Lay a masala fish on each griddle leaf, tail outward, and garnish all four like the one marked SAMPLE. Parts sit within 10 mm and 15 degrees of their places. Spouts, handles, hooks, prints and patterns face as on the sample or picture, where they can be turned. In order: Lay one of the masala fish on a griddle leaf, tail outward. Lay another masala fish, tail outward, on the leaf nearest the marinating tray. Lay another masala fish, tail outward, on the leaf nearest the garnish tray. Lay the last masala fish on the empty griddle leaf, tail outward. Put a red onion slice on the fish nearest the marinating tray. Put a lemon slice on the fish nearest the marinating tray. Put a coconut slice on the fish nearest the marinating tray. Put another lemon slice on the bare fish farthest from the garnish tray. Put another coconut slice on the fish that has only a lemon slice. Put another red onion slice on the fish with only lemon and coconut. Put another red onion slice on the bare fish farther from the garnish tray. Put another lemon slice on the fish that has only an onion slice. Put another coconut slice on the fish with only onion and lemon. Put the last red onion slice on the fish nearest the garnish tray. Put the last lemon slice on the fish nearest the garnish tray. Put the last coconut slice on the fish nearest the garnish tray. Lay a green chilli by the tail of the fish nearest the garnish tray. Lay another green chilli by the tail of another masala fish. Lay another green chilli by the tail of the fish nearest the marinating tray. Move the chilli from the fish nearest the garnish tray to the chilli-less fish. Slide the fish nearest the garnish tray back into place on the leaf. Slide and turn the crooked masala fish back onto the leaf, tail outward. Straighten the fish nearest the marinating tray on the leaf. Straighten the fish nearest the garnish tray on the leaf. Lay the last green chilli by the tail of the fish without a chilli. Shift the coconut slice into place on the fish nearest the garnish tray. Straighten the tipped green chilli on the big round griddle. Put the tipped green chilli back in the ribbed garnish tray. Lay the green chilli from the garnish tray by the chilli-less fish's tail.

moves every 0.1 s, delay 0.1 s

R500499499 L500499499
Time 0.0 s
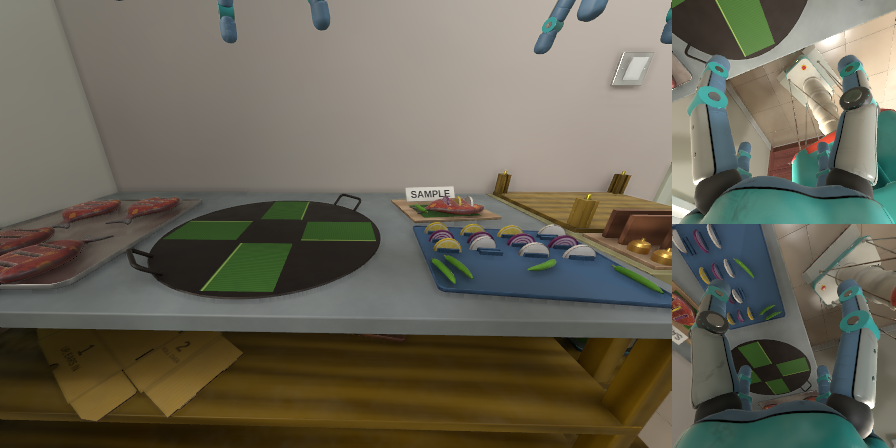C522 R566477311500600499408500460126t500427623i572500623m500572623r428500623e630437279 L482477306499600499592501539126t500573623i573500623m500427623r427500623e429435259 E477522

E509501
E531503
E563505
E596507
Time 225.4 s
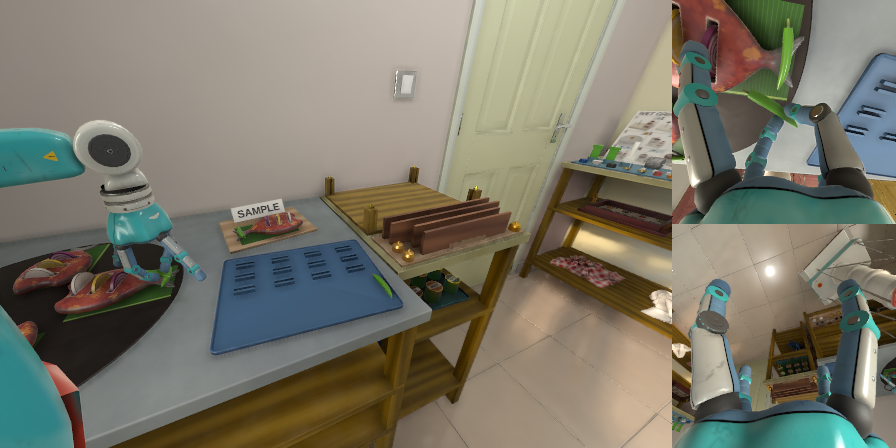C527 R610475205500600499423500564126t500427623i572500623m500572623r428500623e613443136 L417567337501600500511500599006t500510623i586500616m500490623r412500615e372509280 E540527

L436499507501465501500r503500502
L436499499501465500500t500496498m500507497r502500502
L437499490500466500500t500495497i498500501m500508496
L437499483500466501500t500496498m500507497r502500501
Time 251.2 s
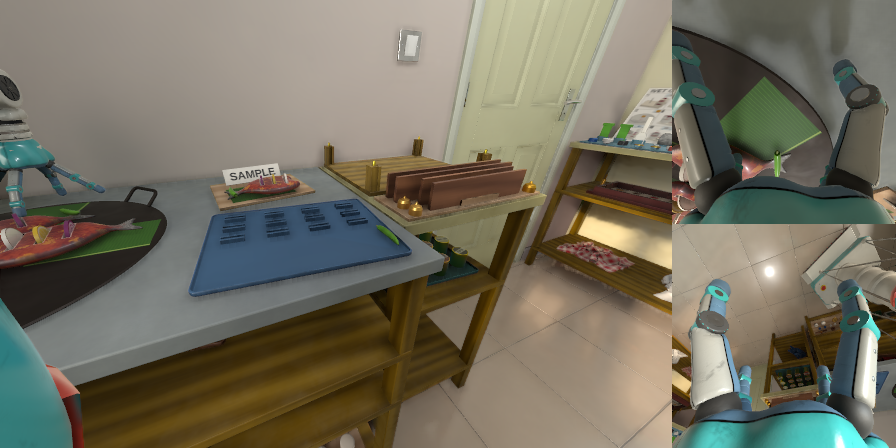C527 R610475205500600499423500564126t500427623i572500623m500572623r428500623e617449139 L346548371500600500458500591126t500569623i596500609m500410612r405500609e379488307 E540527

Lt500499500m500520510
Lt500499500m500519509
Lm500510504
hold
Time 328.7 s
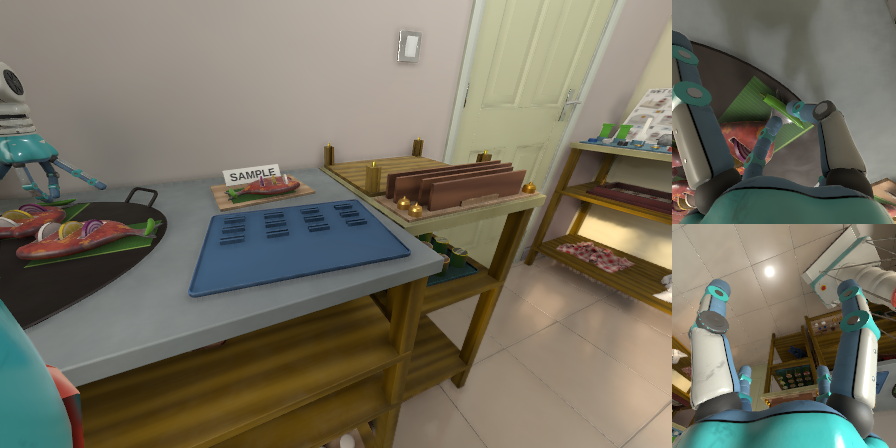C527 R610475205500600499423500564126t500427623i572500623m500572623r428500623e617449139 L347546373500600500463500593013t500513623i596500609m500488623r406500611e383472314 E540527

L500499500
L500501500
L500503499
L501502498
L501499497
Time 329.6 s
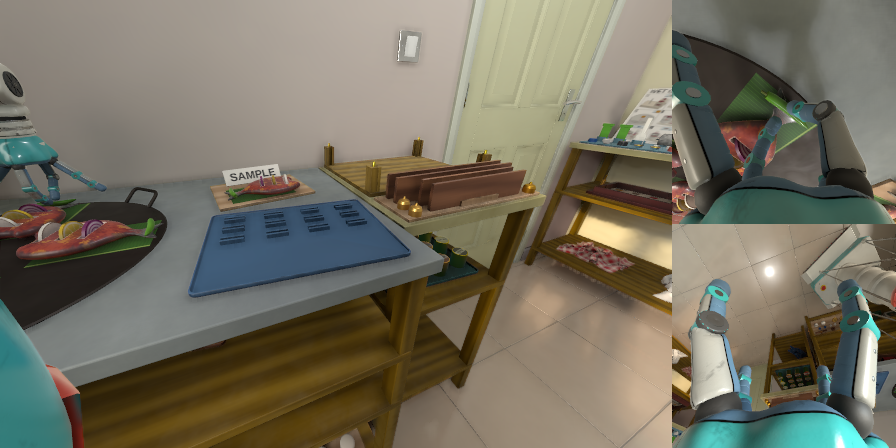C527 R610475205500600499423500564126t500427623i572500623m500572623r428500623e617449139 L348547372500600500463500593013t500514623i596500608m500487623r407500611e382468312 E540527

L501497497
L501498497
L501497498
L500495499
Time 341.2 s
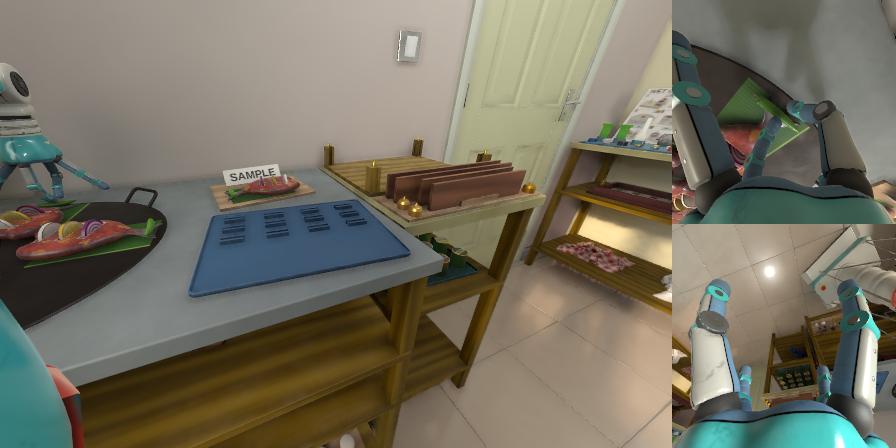C527 R610475205500600499423500564126t500427623i572500623m500572623r428500623e617449139 L347547375500600500463500593013t500514623i596500608m500487623r407500611e385475315 E540527

hold
L500499499m500498502
L501500499
Lm500499501
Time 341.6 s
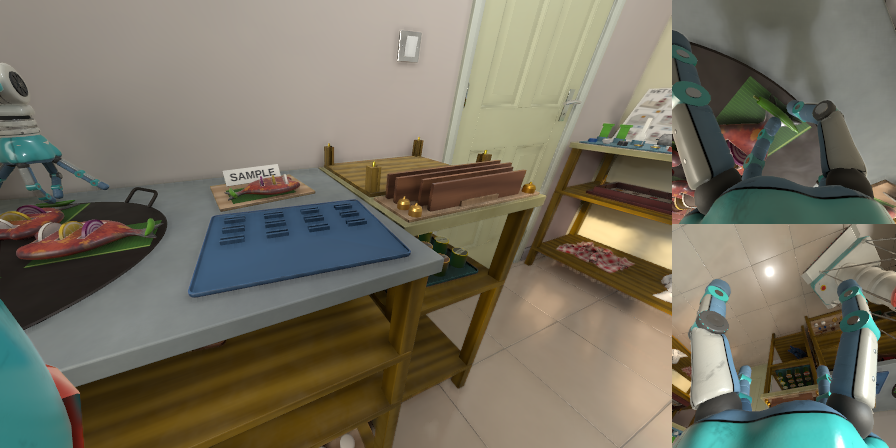C527 R610475205500600499423500564126t500427623i572500623m500572623r428500623e617449139 L348547374500600500462500593015t500514623i596500608m500485624r407500611e384474314 E540527

L500499498
L500499498m500501499
hold
L500499499m500501499
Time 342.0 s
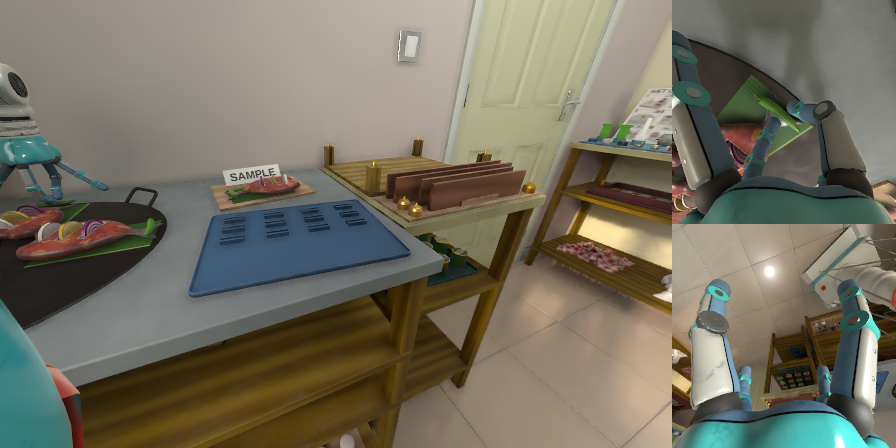C527 R610475205500600499423500564126t500427623i572500623m500572623r428500623e617449139 L348547373500600500462500593014t500514623i596500608m500486624r407500611e383473314 E540527

hold
L500499500
hold
hold
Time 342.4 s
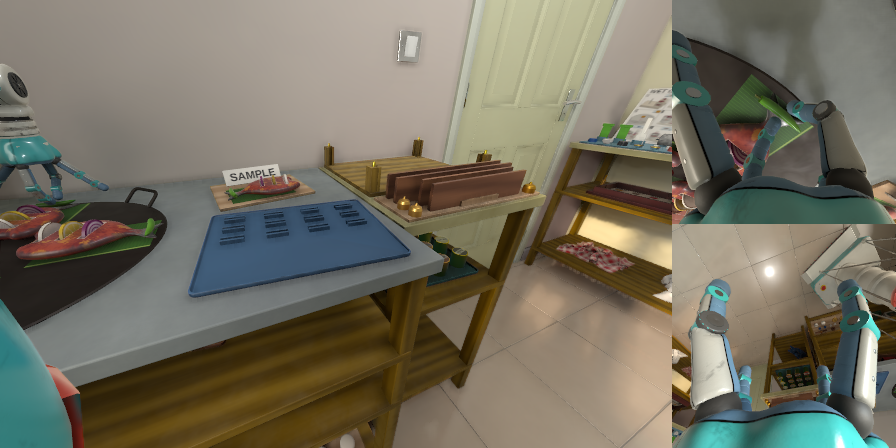C527 R610475205500600499423500564126t500427623i572500623m500572623r428500623e617449139 L348547373500600500462500593014t500514623i596500608m500486623r407500611e383472314 E540527

L500497500
L500496500
L499496501
L498497502
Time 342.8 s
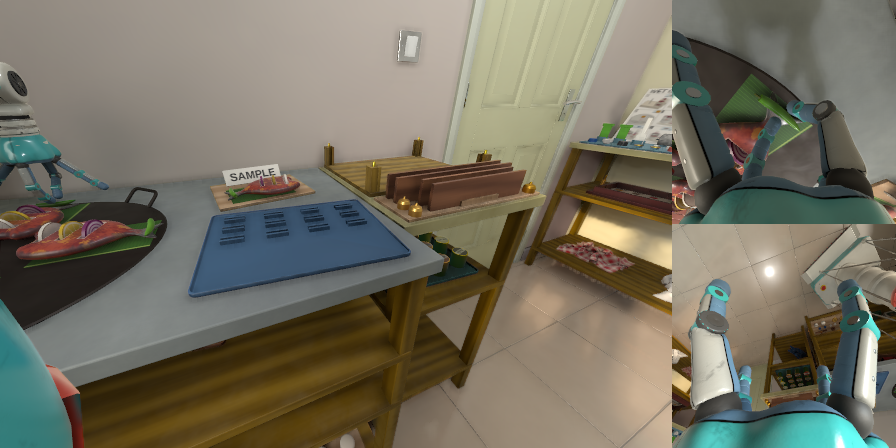C527 R610475205500600499423500564126t500427623i572500623m500572623r428500623e617449139 L348546374500600500462500593014t500514623i596500608m500486623r407500611e383472314 E540527

L498499502
L499500502
L500501500
L500501500
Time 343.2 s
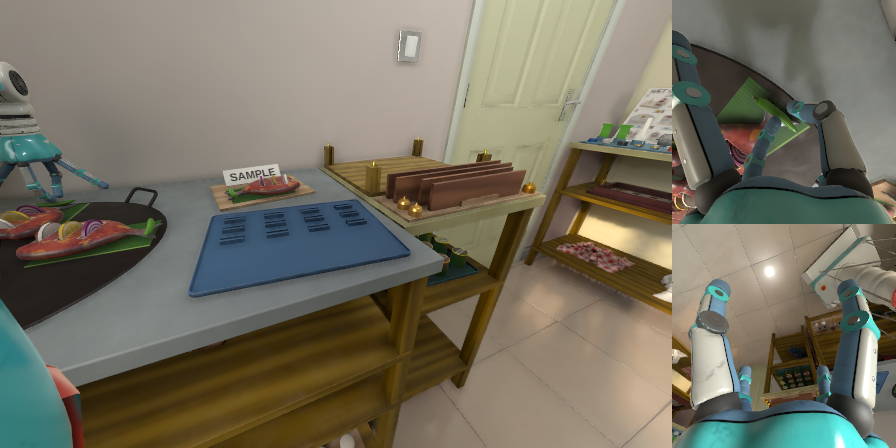C527 R610475205500600499423500564126t500427623i572500623m500572623r428500623e617449139 L347546375500600500463500593014t500514623i596500608m500486623r407500611e384474315 E540527

hold
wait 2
L499500499
hold
L500500499
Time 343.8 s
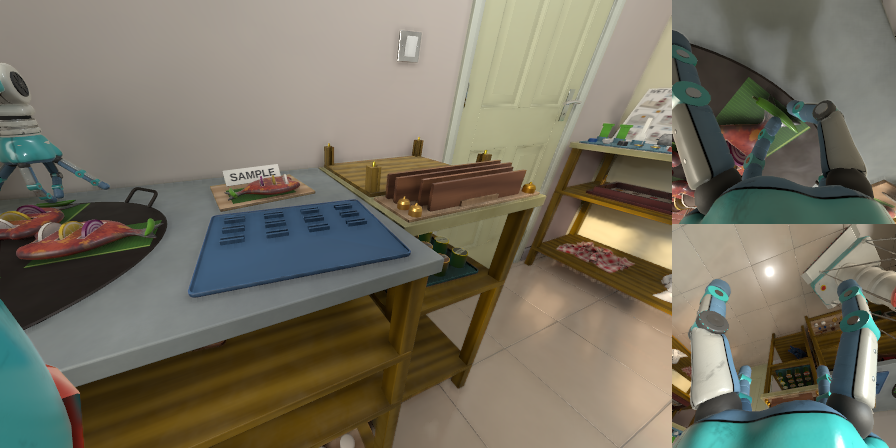C527 R610475205500600499423500564126t500427623i572500623m500572623r428500623e617449139 L347547375500600500463500593014t500514623i596500608m500487623r407500611e384475315 E540527

L501500498
hold
L500500499
L501500499
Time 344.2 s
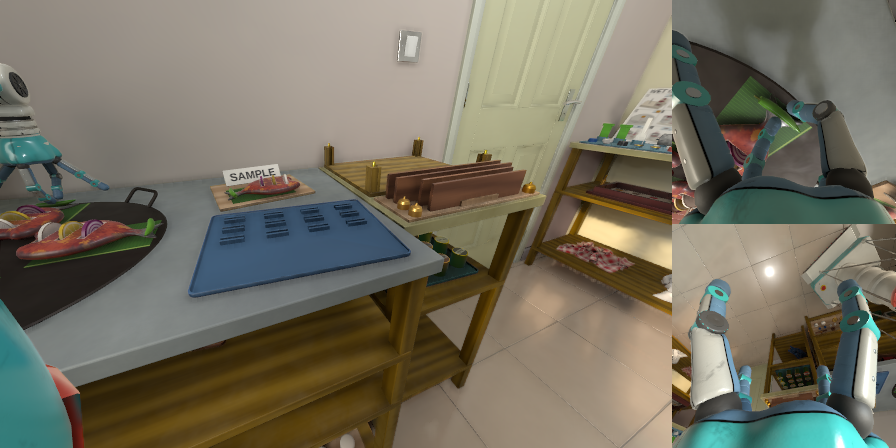C527 R610475205500600499423500564126t500427623i572500623m500572623r428500623e617449139 L348547374500600500462500593014t500514623i596500608m500487623r407500611e384474314 E540527

L501500498
hold
hold
hold
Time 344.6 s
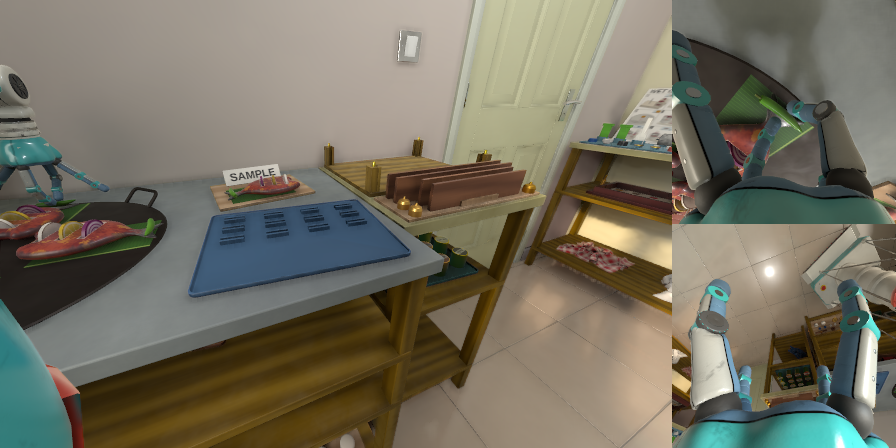C527 R610475205500600499423500564126t500427623i572500623m500572623r428500623e617449139 L348548373500600500462500593014t500514623i596500608m500487623r407500611e383473314 E540527

L502499500
L503499499
L503499499
L502500499
L501501499
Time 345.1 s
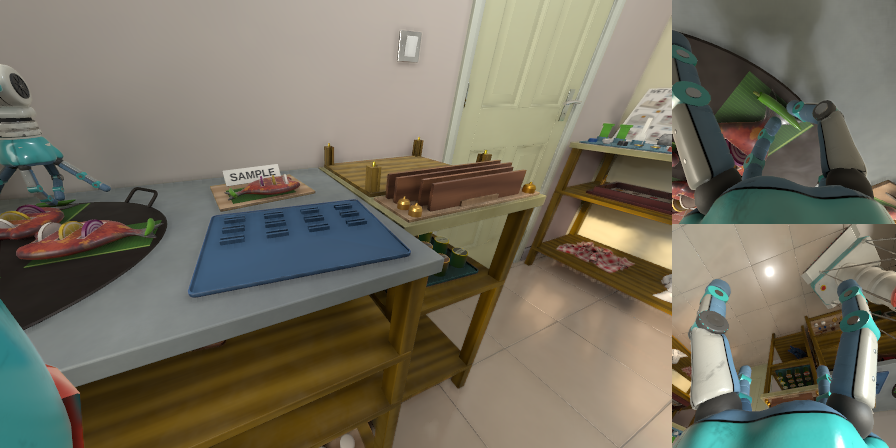C527 R610475205500600499423500564126t500427623i572500623m500572623r428500623e617449139 L349548373500600500462500593014t500514623i596500608m500487623r407500611e383471313 E540527

hold
hold
hold
L499500500
L499501500
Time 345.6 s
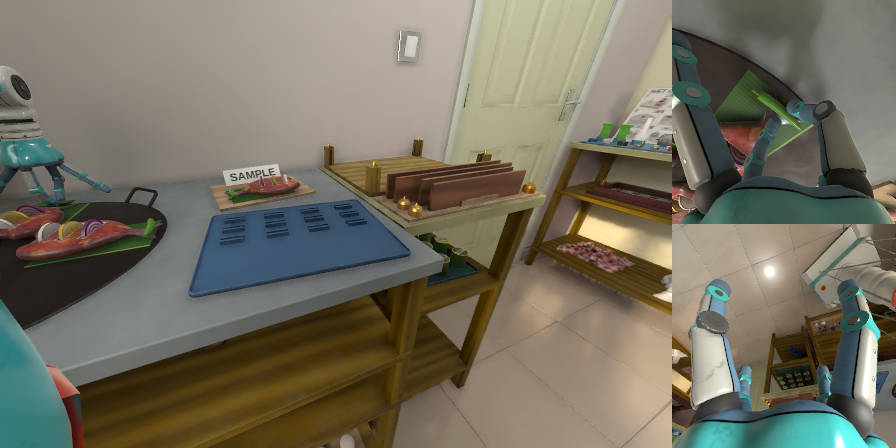C527 R610475205500600499423500564126t500427623i572500623m500572623r428500623e617449139 L349548373500600500462500593014t500514623i596500608m500487623r407500611e383471313 E540527

L500502500
hold
L500501500
L500501500
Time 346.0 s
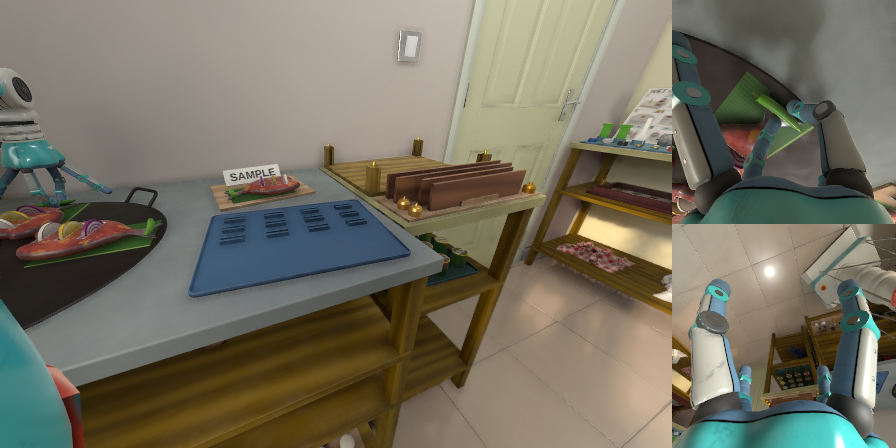C527 R610475205500600499423500564126t500427623i572500623m500572623r428500623e617449139 L349549373500600500462500593014t500514623i596500608m500487623r407500611e383472314 E540527

L499501499
L499501500
L498500500
L498500501
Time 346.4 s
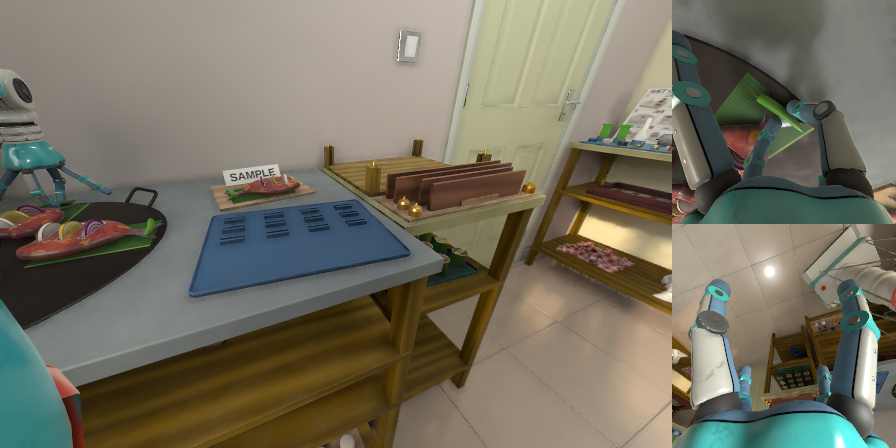C527 R610475205500600499423500564126t500427623i572500623m500572623r428500623e617449139 L349549373500600500462500593013t500514623i596500608m500487623r407500611e383473314 E540527

L498501501m500499501
L498501500
L498500500
L498500500
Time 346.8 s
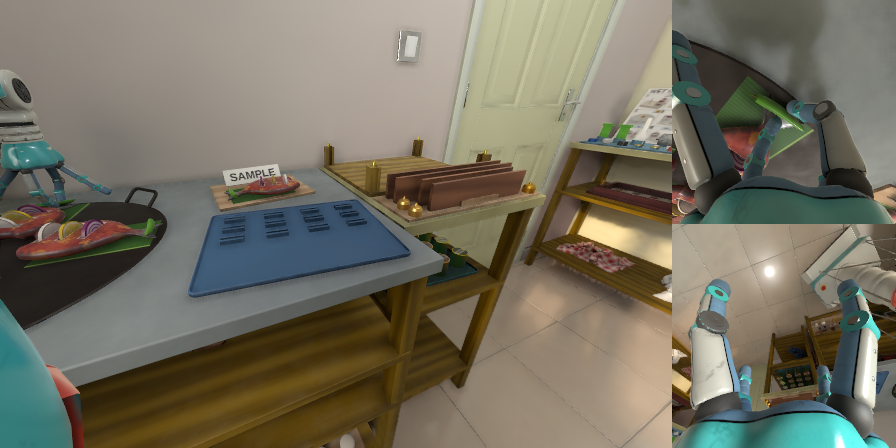C527 R610475205500600499423500564126t500427623i572500623m500572623r428500623e617449139 L348549374500600500462500593013t500514623i596500608m500487623r407500611e383474314 E540527

L498501500
hold
hold
L500498500t500502500m500496501
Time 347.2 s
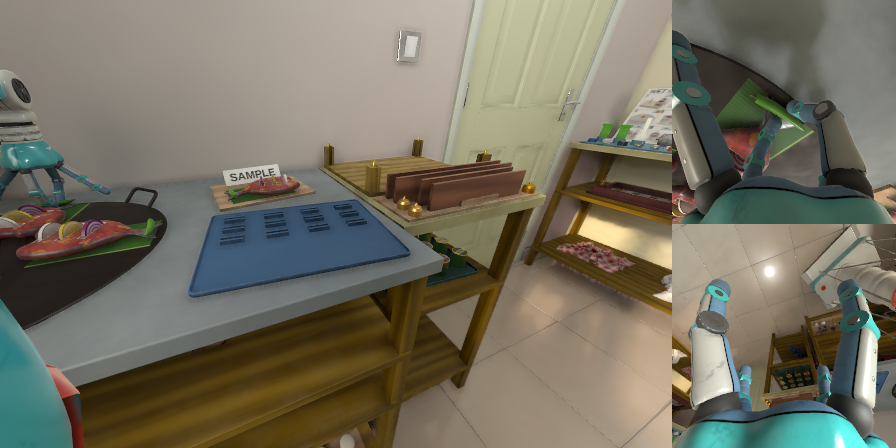C527 R610475205500600499423500564126t500427623i572500623m500572623r428500623e617449139 L348549374500600500462500593013t500514623i596500608m500487623r407500611e384475315 E540527

L500497500m500495501
L498496500500499500500
L497496499500498500500
L494497497500496500500m500500499
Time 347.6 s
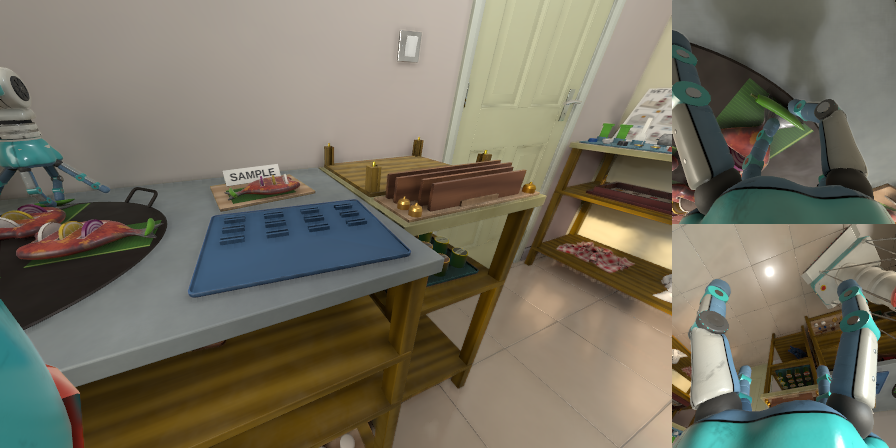C527 R610475205500600499423500564126t500427623i572500623m500572623r428500623e617449139 L347548374500600500462500592019t500516623i596500608m500483624r407500611e384475315 E540527

L490498495500494500500
L490500495500493500500m500501500
L492501495500493500500
L495501497
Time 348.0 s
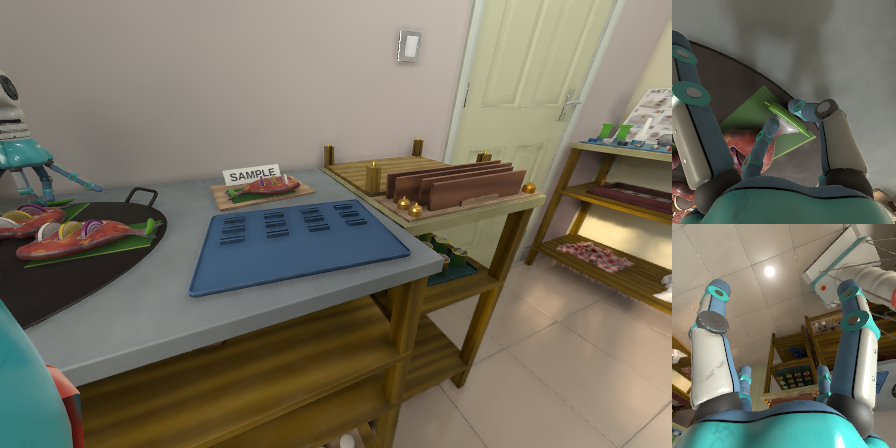C527 R610475205500600499423500564126t500427623i572500623m500572623r428500623e617449139 L343549372500600500452500588019t500516623i596500608m500484623r407500611e384477314 E540527

L497501498
L499501499
L500500500
hold
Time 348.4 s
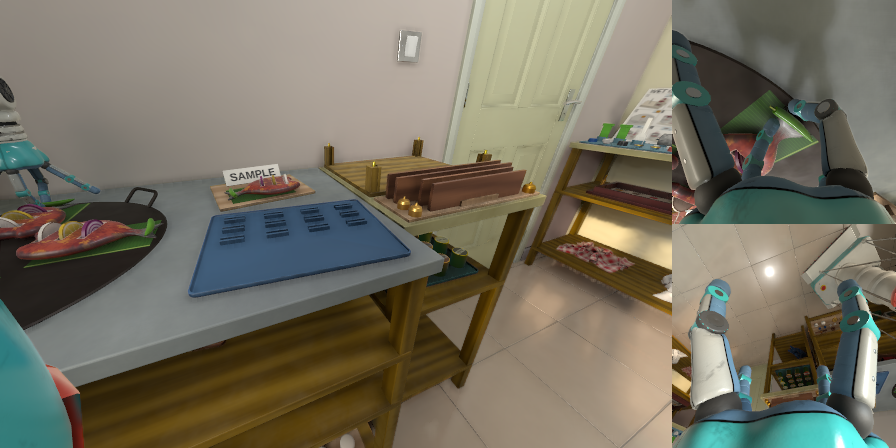C527 R610475205500600499423500564126t500427623i572500623m500572623r428500623e617449139 L343549371500600500452500588019t500516623i596500608m500484624r407500611e384478315 E540527

hold
L501498500500501500500t500496500m500505500
L501497500500502500500t500495500m500506500
L500497500500502500500t500495500m500506500
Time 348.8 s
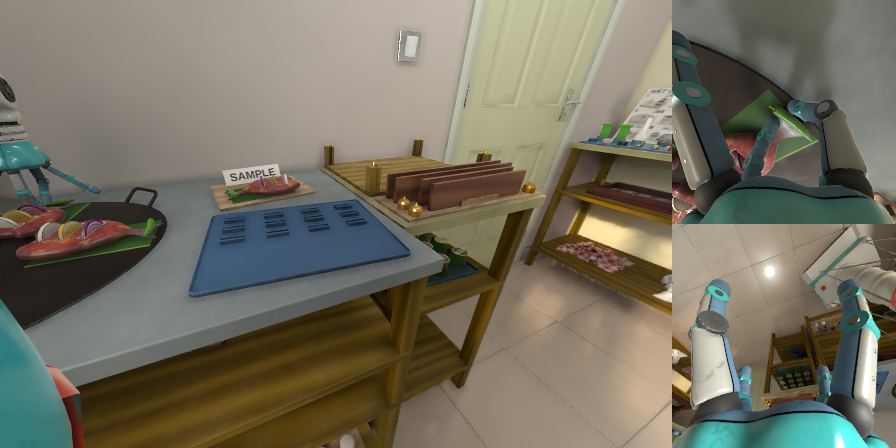C527 R610475205500600499423500564126t500427623i572500623m500572623r428500623e617449139 L343549372500600500453500588013t500513623i596500608m500486624r407500611e384478315 E540527

Lt500495500m500507499
Lt500495500m500507499
Lt500497498m500506497
Lt500494495i497500503m500511493r500500499
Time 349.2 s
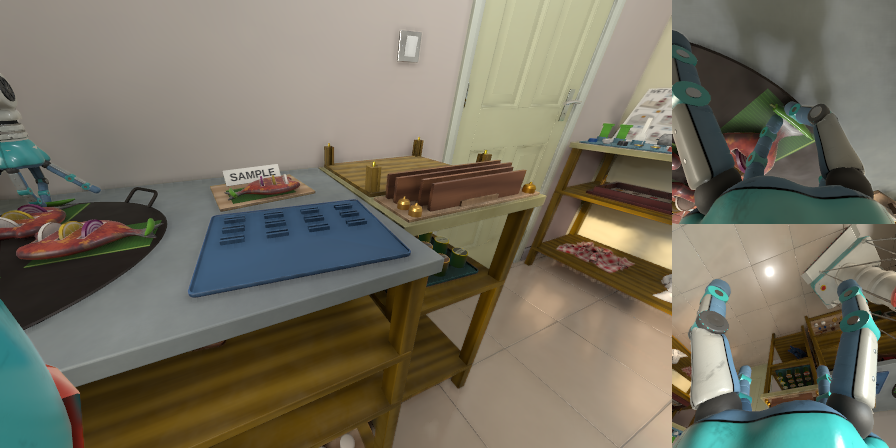C527 R610475205500600499423500564126t500427623i572500623m500572623r428500623e617449139 L343549372500600500454500589008t500510624i596500608m500489625r406500611e384478315 E540527

L500498500t500491493i495500504m500515490r503500502
L500491500i495500504m500513492r505500504
L501481499t500490495i495500504m500513493r504500503
L505472498t500491496i495500504r503500502
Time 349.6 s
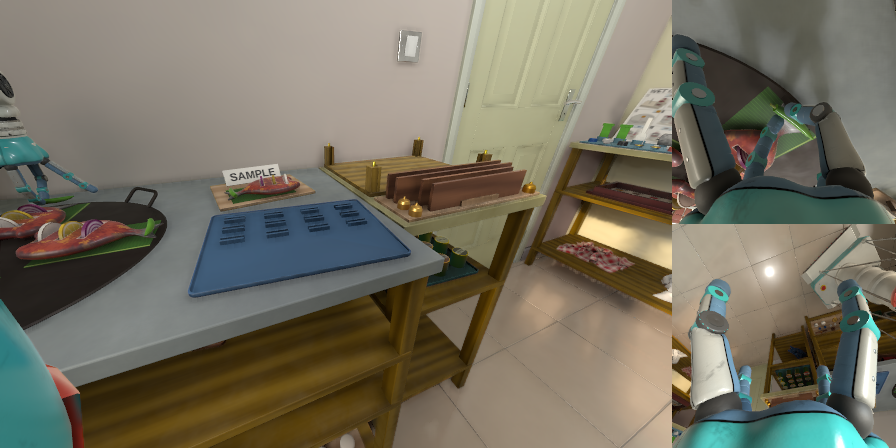C527 R610475205500600499423500564126t500427623i572500623m500572623r428500623e617449139 L343546372500600499454500589006t500510622i591500612m500491623r412500615e384476314 E540527

L511468498501501500500i495500504r502500501
L524476496501502500500i494500504
L536488492500502499500i494500504r499500499
L543495489499502499500i494500504
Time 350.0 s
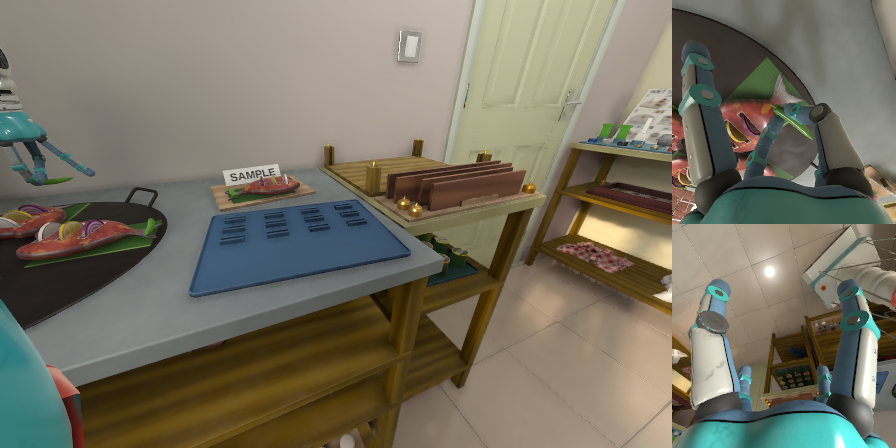C527 R610475205500600499423500564126t500427623i572500623m500572623r428500623e617449139 L351536370500600500455499589006t500510623i586500617m500490623r418500619e383458311 E540527

L549498487499503500500i494500503r497500498
L554499485500503500500
L555499484500502499500
L555499484501503500500i497500501
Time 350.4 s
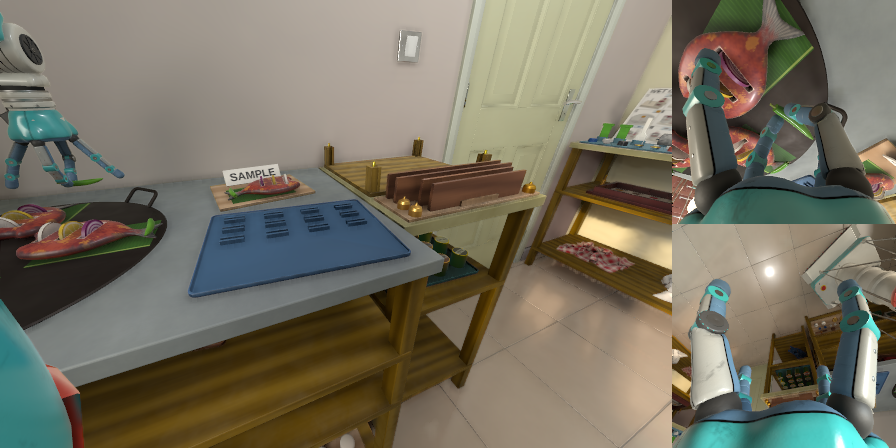C527 R610475205500600499423500564126t500427623i572500623m500572623r428500623e617449139 L372535364500600500458500591006t500510623i579500620m500490623r419500620e393438311 E540527

L555500485505503501500i496500502
L556499484509503502500
L556499484511503503500
L549500485509502503500
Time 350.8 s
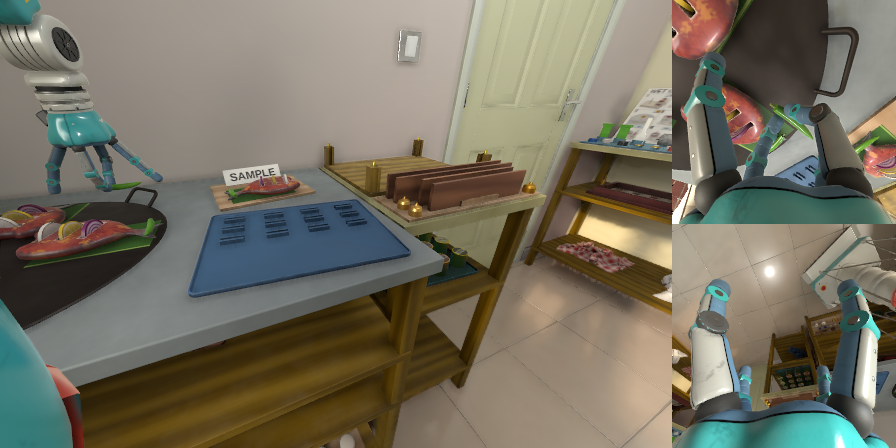C527 R610475205500600499423500564126t500427623i572500623m500572623r428500623e617449139 L397535358497599510462489592006t500510623i576500622m500490623r418500620e406424310 E540527

L533500490506502502500
L519499494504501501500
L514499495503501500500e505497498
L514499495503501500500e497498497
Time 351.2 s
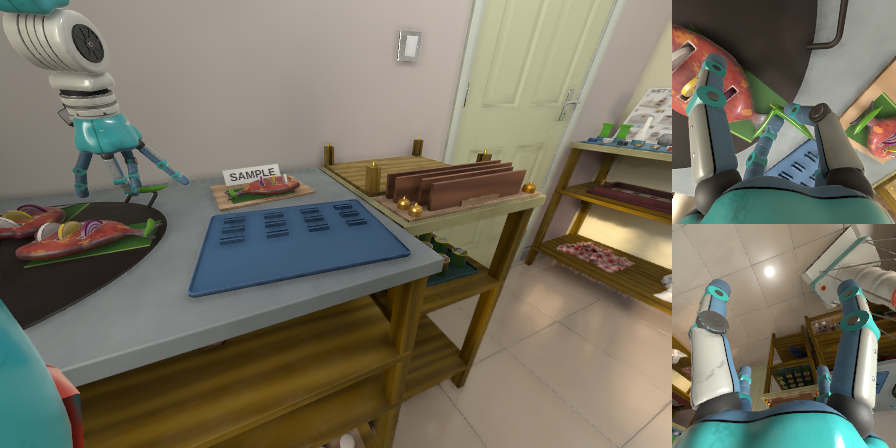C527 R610475205500600499423500564126t500427623i572500623m500572623r428500623e617449139 L411535354494598520465479591006t500510623i575500622m500490623r418500620e419417310 E540527

L515499496503500501500e497498497
L515499496503500501500e498499498
L515499496503501501500e499499498
L517499495503501501500e500499499
